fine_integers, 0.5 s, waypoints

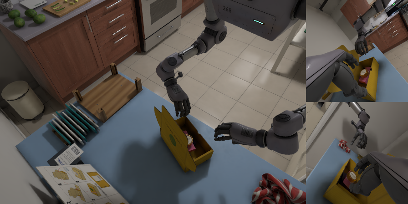R 263 -76 140, 19 34 -92, 15 92 37, 37, tips 15 21 124, 23 73 125, 5 73 125, -13 73 122, -34 73 109. L 243 159 174, 15 -40 -91, -31 85 -42, 68, tips 15 -5 124, 24 -88 126, 5 -88 126, -15 -89 122, -37 -88 109. Base. Camera 730 317 963, -38 -51 -78, -76 65 -6
26291,-7611,14043,2755,29171,5505,3679,1512,2103,12417,2280,7275,12527,500,7289,12529,-1314,7345,12160,-3359,7341,10947,24286,15881,17437,-5178,29495,-6512,6846,1508,-484,12445,2426,-8822,12552,500,-8838,12554,-1450,-8856,12185,-3671,-8823,10932,0,0,0

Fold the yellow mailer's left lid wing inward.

26175,-7867,11176,2751,29164,5503,3688,1522,2095,12415,2274,7313,12521,500,7282,12532,-1344,7280,12160,-3320,7332,10946,33438,18693,21787,-3300,29795,-6802,3552,1512,-2239,12448,2260,-7133,12556,500,-7038,12562,-1288,-7169,12188,-3310,-7158,10954,28,1,-3
